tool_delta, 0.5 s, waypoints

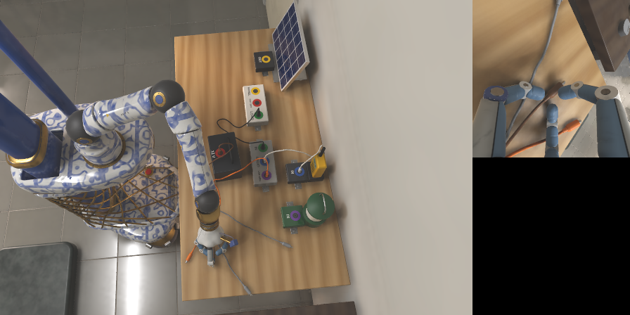R -106 1227 136, 1 82 -57, -87 -27 -41, 24, tips 0 -20 132, 18 10 132, -16 11 132. Base. Camera 2034, -2 93 38, 100 2 0

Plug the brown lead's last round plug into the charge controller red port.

R499499507499501500487t500506501i493496500m504495501 B500500500
